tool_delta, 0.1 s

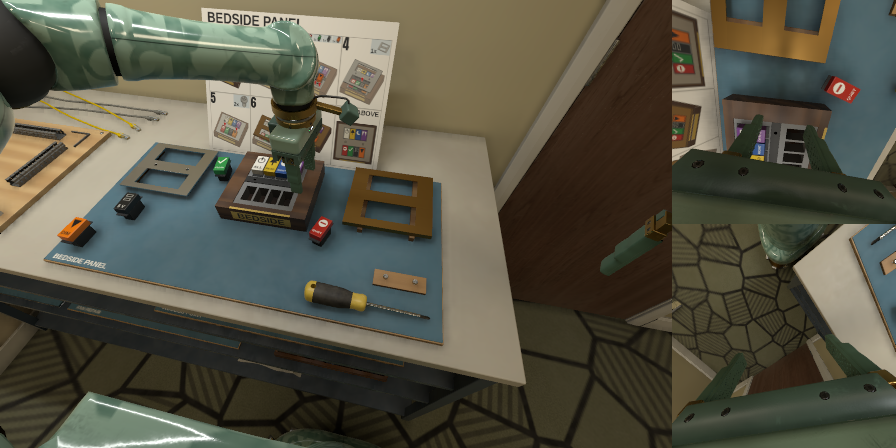R 383 309 145, -1 100 0, -82 -1 58, 110. L -63 382 417, 0 100 0, -30 0 -95, 57. Base. Head 12 52. Camera 473, 0 79 62, 100 0 0

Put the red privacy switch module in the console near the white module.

R500500500 L533540506500500513500 B500500500
